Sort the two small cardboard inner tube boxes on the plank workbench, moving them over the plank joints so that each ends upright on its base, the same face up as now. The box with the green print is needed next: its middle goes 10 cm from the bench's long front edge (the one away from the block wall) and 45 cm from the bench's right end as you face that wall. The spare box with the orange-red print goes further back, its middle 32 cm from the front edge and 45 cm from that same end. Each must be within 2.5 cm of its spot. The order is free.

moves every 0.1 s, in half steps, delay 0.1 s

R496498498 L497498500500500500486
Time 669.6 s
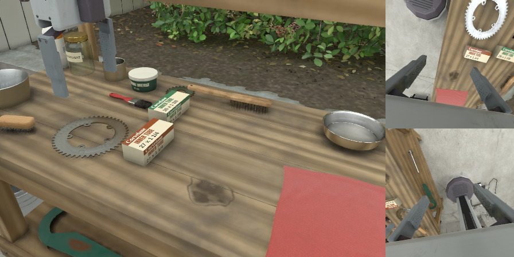C532 R444540281500600500454500411104e379446266 L459554369500600501546500589104e420462412

L497498502504508502500
L499496508512522503500
L501494517519538505500
L505492524526550508500
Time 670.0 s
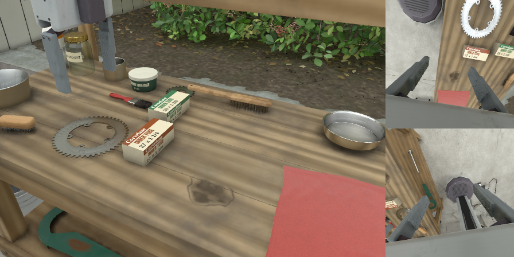C532 R444540281500600500454499411104e379446266 L459554370498600506555496584090e421460409

L510490533532556508500
L515486539532560508500
L519484544532562508500
L521484547532560508500
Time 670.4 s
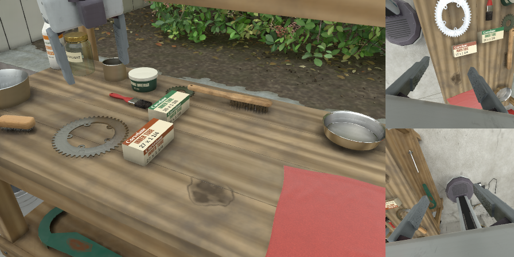C532 R445540280500600500454500411104e379446266 L462552377498596527583486554090e424454397

L521484547533560510500
L523484543533560510500
L521484537532560508500
L519486531532560508500
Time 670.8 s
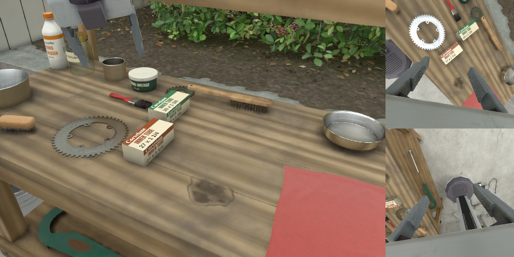C532 R444540281500600500454499411104e379446266 L467549385506590544597485517090e426450387

L515486526532560508500
L514486522532560508500e510504480
L512488516529554508500e511508491
L510492510522544506500e509510495
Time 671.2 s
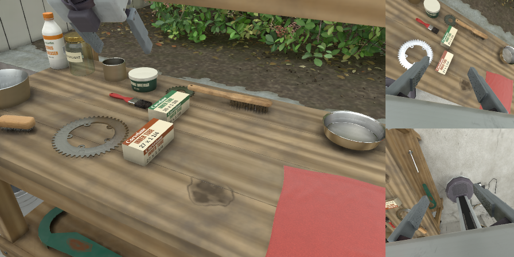C532 R444540281500600500454499411104e379446266 L471547391524578558595494468090e426448382

L505496506515526503500e508506494
R497500500
L496496498502502499500
hold
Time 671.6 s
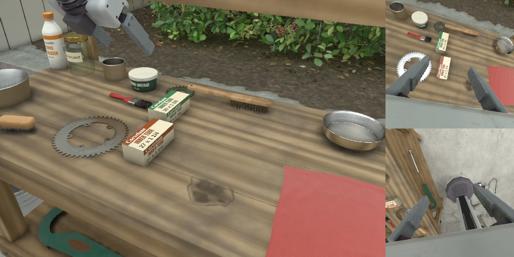C532 R444540281500600500454499411104e379446266 L473546393532573560588500453090e427449381

hold
hold
L497498500
L494498499
hold
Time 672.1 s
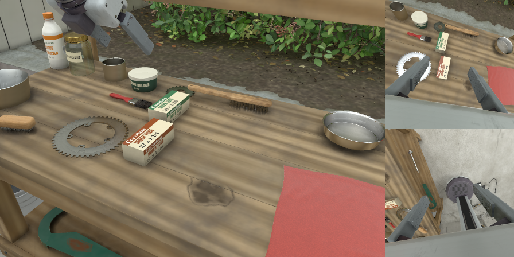C532 R444540281500600500454499411104e380446266 L472546392532573560588500453090e427449382

L494496499
hold
hold
hold
hold
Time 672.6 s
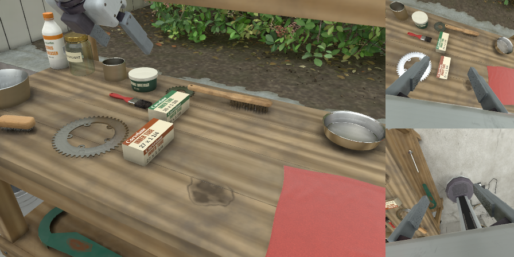C532 R444540281500600500454499411104e380446266 L472546392532573560588500453090e427448382

R497504500e504512502 L496504498e503510498
R496516498e504522502 L496516498e503522498
R496530498e504536502 L496528498e503534498
R496540498e506546501 L497538500e504544499
R497550500e507552500 L497548500e508552497
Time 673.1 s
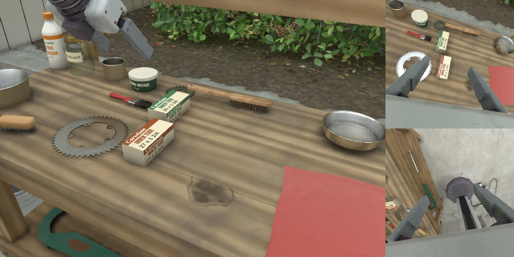C532 R444543281500600500454500411104e380449266 L472549392532573560588500453090e427452382

R497554500e508554501 L497556500e511556494
R497550500e507552502 L497552500e508552497
R496546498e506550501 L497544500e505550496
R494542499e504548499 L496540498e503546498
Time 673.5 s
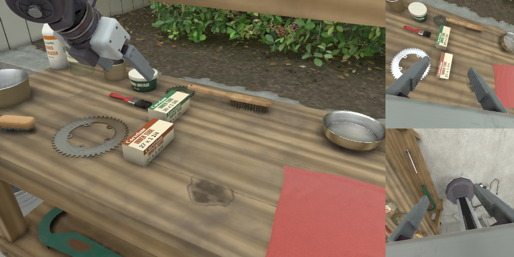C532 R445554281500600500454499411104e380459266 L472560392532573560588500453090e428462381

R494540499e504548502 L496538498e503546498
R497540500e504548502 L496540498e503548498
R499540498e504548502 L497540500e502546499
R497542500e506550501 L497542500e503548498
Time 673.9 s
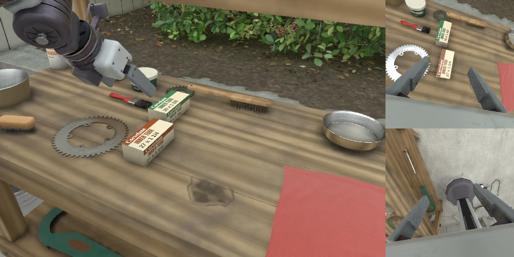C532 R444562281500600500454500411104e380467266 L472568392532573560588500453090e428470381

R497544500e504550502 L497542500e503548498
R497544500e504550502 L496542498e503548498
R496542498e504550502 L496542498e503548498
R496542498e503550500 L497542500e503548498
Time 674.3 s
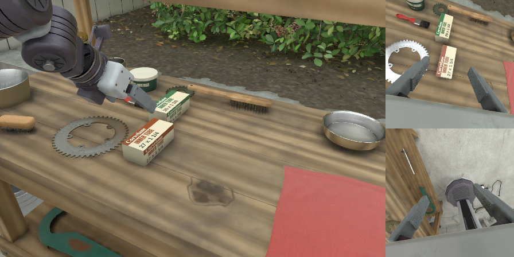C532 R445572281500600500454500411104e380476266 L472577392532573560588500453090e428479381

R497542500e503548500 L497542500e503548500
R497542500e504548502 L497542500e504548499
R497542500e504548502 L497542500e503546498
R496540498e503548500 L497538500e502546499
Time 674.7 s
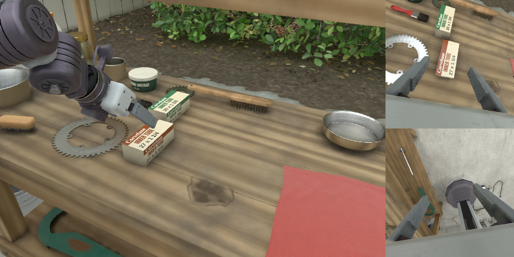C532 R444580281500600500454500411104e380485266 L472586392532573560588500453090e428488381

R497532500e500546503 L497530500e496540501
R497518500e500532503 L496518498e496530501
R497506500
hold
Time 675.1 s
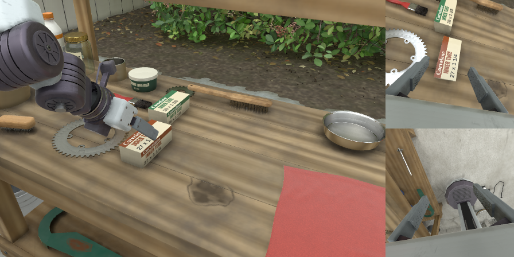C532 R445587281499600500454499411104e380493266 L472593392532573560588500453090e427496382

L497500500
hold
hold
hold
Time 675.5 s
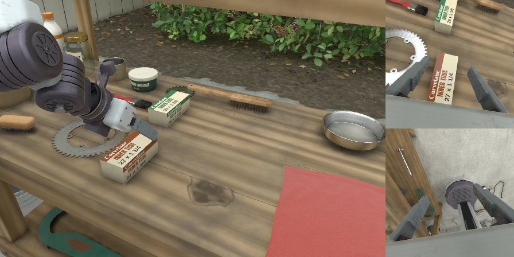C532 R444587281500600500454499411104e380493266 L472593392532573560588500453090e427496382

L495498496
L488500484498500501500
L477504467495500504500e505502496
L465510448489500506500e505504496
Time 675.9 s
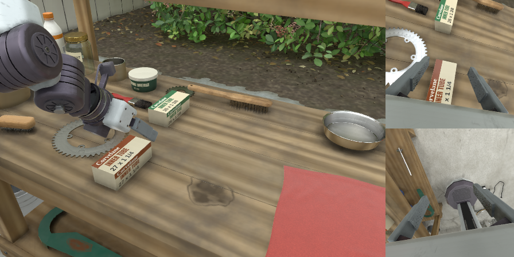C532 R444587281500600500454499411104e380493266 L472593392532573560588500453090e427496381

L458516442485498507500e506506498
L466530456488498507500
L481544479492498506500
R497500500 L499552506
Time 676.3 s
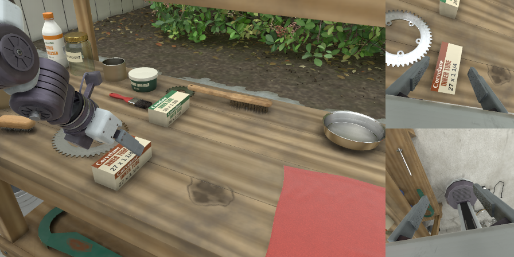C532 R444587281500600500454499411104e380493266 L465597382528579554589500454090e428497380

L509550521
L508538524
L503524518499500498500
L500510507
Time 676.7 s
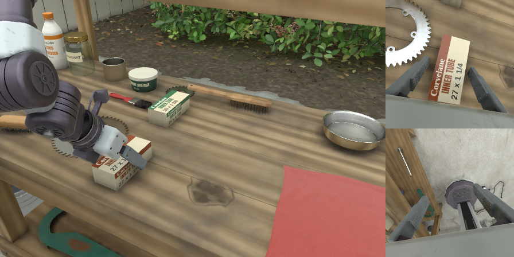C532 R445588281499600500454499411104e380493266 L466607384526581553589501454090e433503382

hold
hold
hold
hold
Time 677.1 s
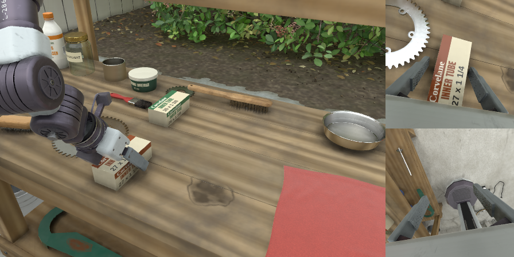C532 R444587281500600500454500411104e380493266 L466609385527581552589500454090e433504383

L497498500500500500460
hold
hold
hold
hold
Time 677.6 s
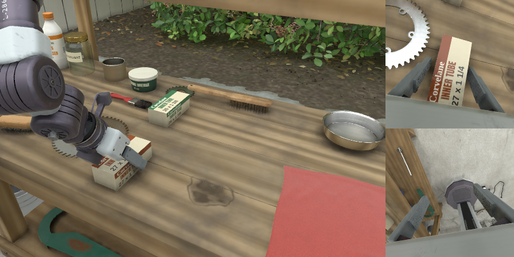C532 R444587281500600500454499411104e380493266 L466609385527581552589500454077e433504383

hold
hold
hold
hold
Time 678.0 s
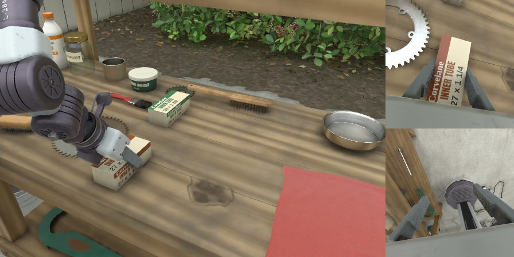C532 R444587281500600500454499411104e380493266 L466609385527581552589500454059e433504383

hold
L497488500
L497472500
L497458500
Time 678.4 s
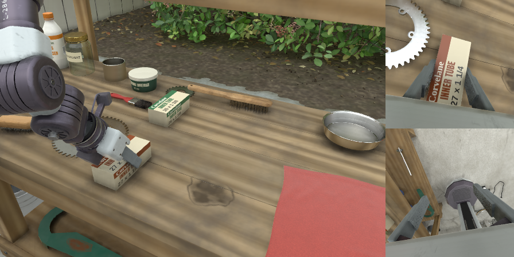C532 R444587281500600500454499411104e380493266 L466609385527581552589500454058e433504383

L497452500
L497460500
hold
L499492498
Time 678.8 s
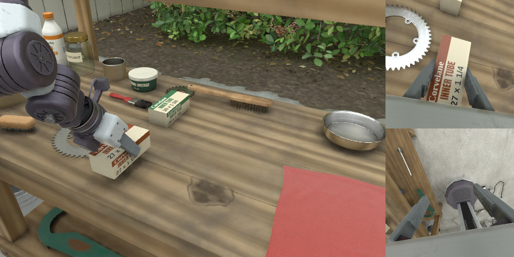C532 R444587281500600500454499411104e380493266 L466601386527581552589500454058e429499385

hold
hold
L515496506500504500500
L538494514500506500500
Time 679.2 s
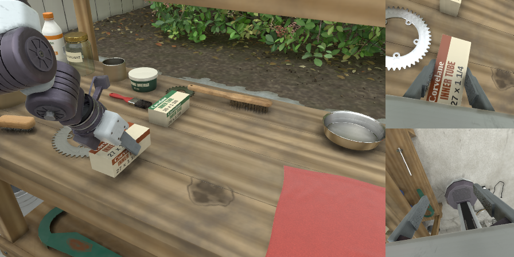C532 R445587281499600500454499411104e380493266 L466600386527581552589500454058e428499385

L572494525500508500500
L597494534502510499500
L610492539500512497500
L613490539500514497500
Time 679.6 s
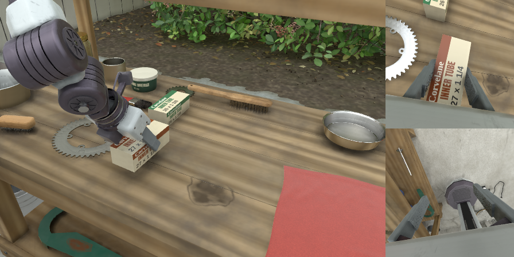C532 R444587281500600500454499411104e380493266 L479599390528581551586501450058e430502388

L612488540500514497500
L614488541502514496500
L616488539502512496500e535552493
L614490541500512497500e542560486
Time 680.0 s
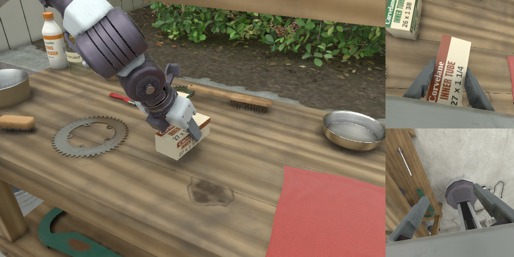C532 R444587281500600500454499411104e379493266 L503598398533581548582501442058e434508388

L612494540500512497500
L608498538500514497500
L593510529502514499500
L574526524502512499500
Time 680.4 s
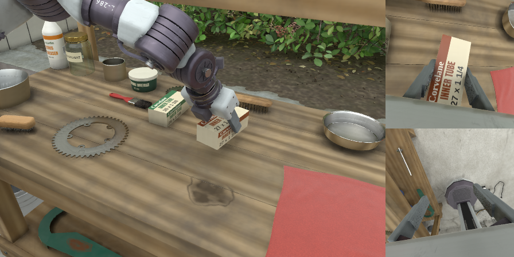C532 R445587281500600500454499411104e379493266 L523598405537581545578500437058e441519384

L548538513500510497500
L523542507
L506534501500502497500
L498524497
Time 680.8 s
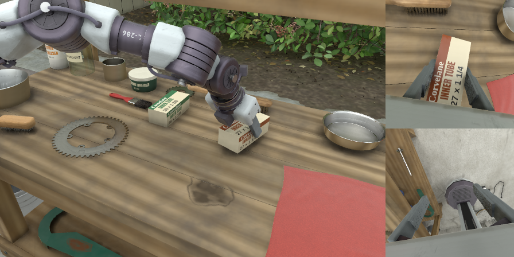C532 R445588281500600500454499411104e379493266 L537604410540581543573501431058e447531379

L495510496
hold
hold
hold
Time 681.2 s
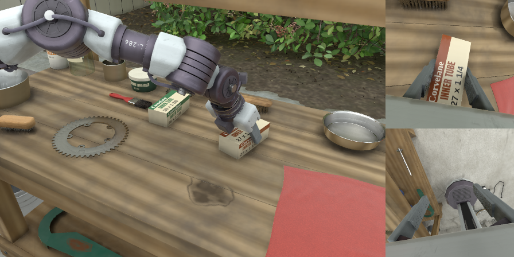C532 R444587281500600500454500411104e379493266 L537609410540581542572500431058e448533379

L497500500500500500531
hold
hold
hold
L494496499
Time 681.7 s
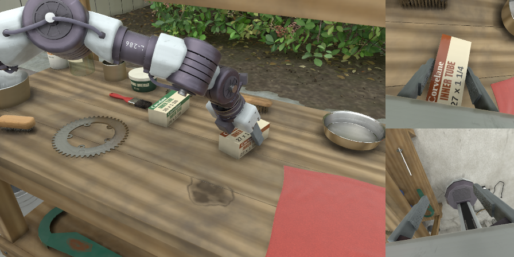C532 R444587281500600500454499411104e379493266 L538609410540581542572500431072e448533378

hold
hold
hold
L491488495
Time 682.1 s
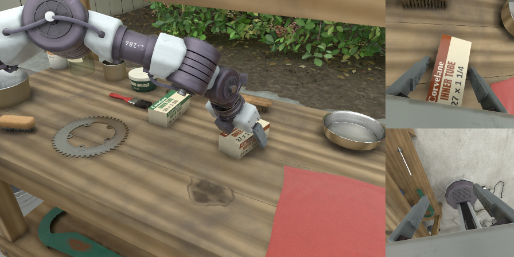C532 R444587281500600500454499411104e379493266 L538609410540581542572500431090e448533379

L485472487
L472448474
L460424460
L440418471498498501500
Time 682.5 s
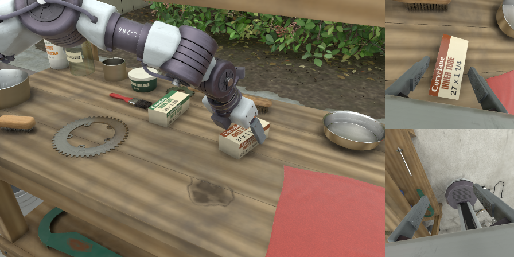C532 R445587281499600500454499411104e379493266 L534603406541581542572500431090e446528380

L419430499495494504500
L406460539490488507500
L403486567487486510500
L405506583487484510500
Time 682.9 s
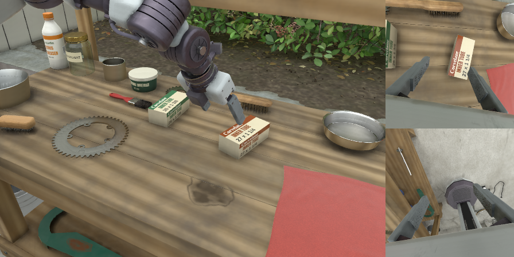C532 R444587281500600500454500411104e379493266 L519591408537584541576499435090e437513389

L406512587487484510500
L407512586487484510500
L408510583489484511500
L413512580489484511500
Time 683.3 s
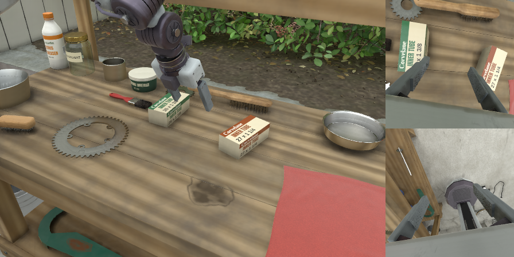C532 R444587281499600500454499411104e379493266 L501593426527589537582498443090e425512408

L418512573487484510500e459508552
L432510560489486509500e467500533
L450504541492490506500
L471502522496492505500
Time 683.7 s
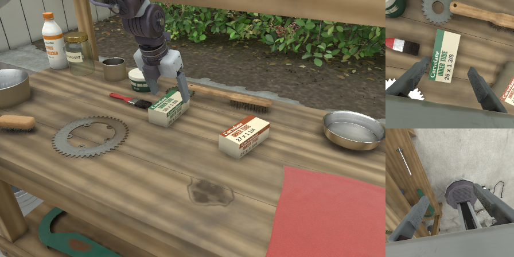C532 R444587281500600500454499411104e380493266 L487596439518593531587499451090e415513420

L486498508
hold
L497498500500500500500
L497498500
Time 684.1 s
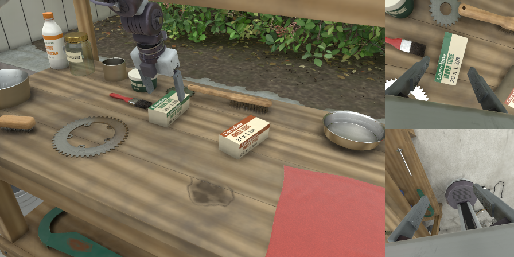C532 R445587281500600500454500411104e380493266 L485596441516594531589500454090e414513421

L497500500
L498514504
L503532510
L505550516
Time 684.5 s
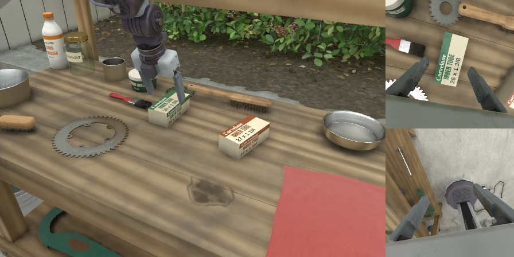C532 R444587281500600500454499411104e380493266 L485597442516594530589500454090e414514421

L506556518
L504548515
L500530510
L497512502
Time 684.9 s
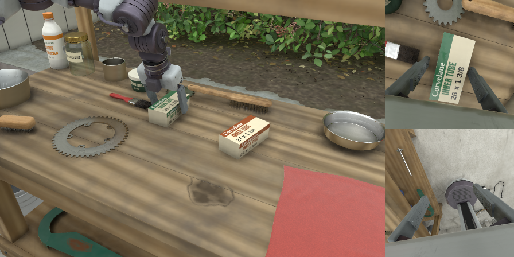C532 R445587281500600500454499411104e380493266 L487608445516594530589500454090e417520422

hold
hold
hold
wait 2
L497498500500500500461
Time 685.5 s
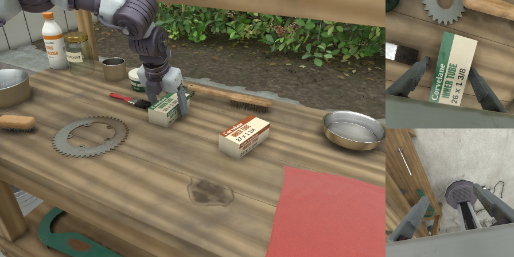C532 R444587281500600500454499411104e380493266 L486609446516594530589500454090e417521423

hold
hold
hold
hold
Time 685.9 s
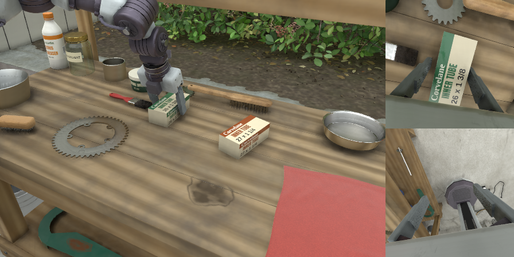C532 R444587281500600500454499411104e380493266 L487610446516594530589500454079e418521423

hold
hold
hold
L497494500
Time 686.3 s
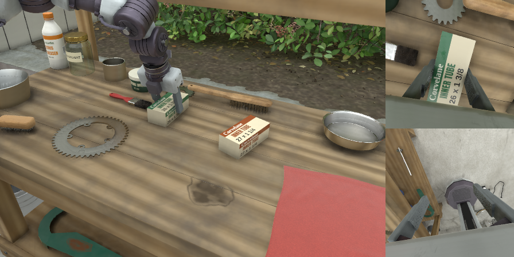C532 R444587281500600500454499411104e380493266 L487610446516594530589500454059e418521423

L497480500
L496462498
L496450498
L494452499
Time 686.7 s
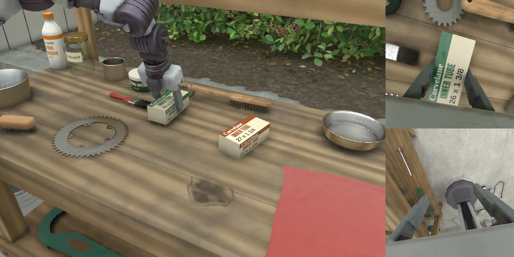C532 R445587281499600500454499411104e380493266 L487607446516594530589500454058e417520422

L497468500
hold
hold
hold
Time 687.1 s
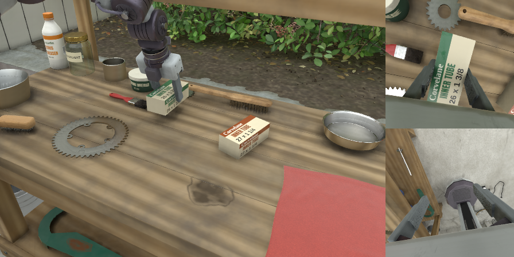C532 R444587281500600500454500411104e379493266 L487601446516594530589500454058e417517421

hold
L498494481500502500500
L502494460500504500500
L511494429500506500500
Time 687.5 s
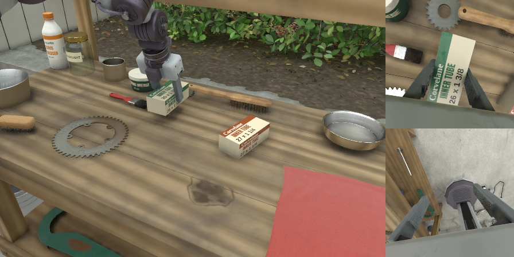C532 R444587281500600500454499411104e380493266 L487601445516594530588500453058e417516421

L515492408499508498500
L518492393499510498500
L518490388500510500500
L519492387498510501500
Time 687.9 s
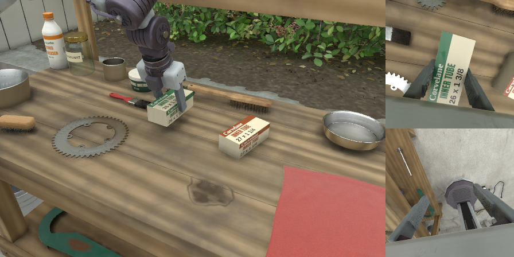C532 R444587281500600500454499411104e380493266 L490600428518594530586500449058e420513415

L523492386497510500500
L526492389499510498500
L526492389500508500500
L529492390500508500500
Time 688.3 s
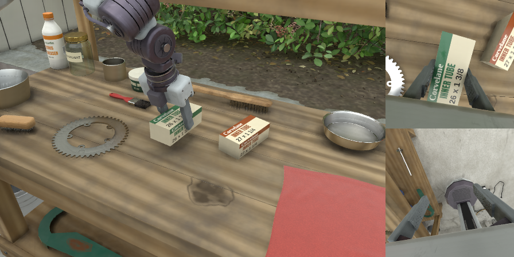C532 R444587281500600500454499411104e380493266 L495599406519594528582500443058e427509404

L532492390500510500500
L534492393499510498500e540512427
L535492395499510498500e538518425
L536496399499510498500
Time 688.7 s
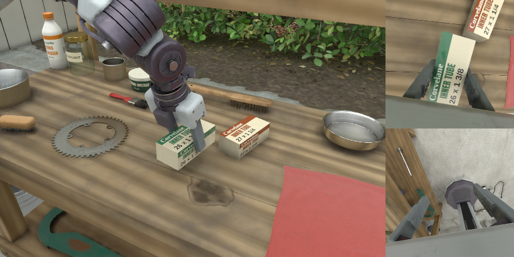C532 R444587281500600500454499411104e379493266 L502598384521594527578501438058e434508388

L534504403500510500500
L526518419500508500500e534538439
L519534440500508500500e533552464
L510542467499506498500e526548485
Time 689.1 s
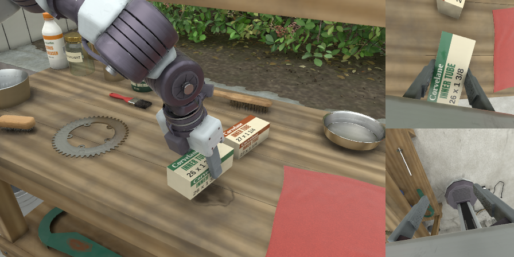C532 R444587281500600500454500411104e379493266 L509600364522594526574501433058e441512373

L503540485
L498528494
L496518498
L497508500
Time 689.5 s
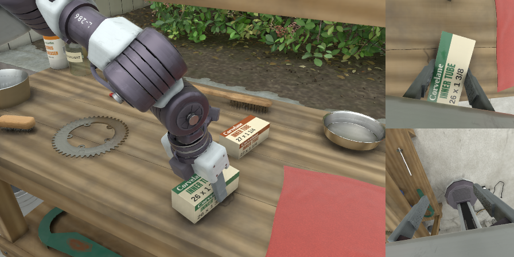C532 R445587281500600500454499411104e379493266 L511609360523594525573500431058e444519371

hold
hold
hold
L494496499500500500531
hold
